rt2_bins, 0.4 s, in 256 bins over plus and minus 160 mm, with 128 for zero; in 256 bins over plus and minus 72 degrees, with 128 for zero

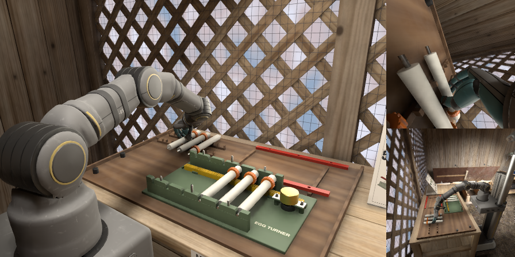R 668 231 893, 46 15 -87, -1 99 16, 17, tips 13 25 104, 18 54 105, 3 54 105. Base. Camera -118 -438 1300, 74 59 -34, 61 -79 -4

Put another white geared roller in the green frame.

0 115 113 165 126 127 128 248 128 128 128 128 128 128 128 128 128 128 128 128
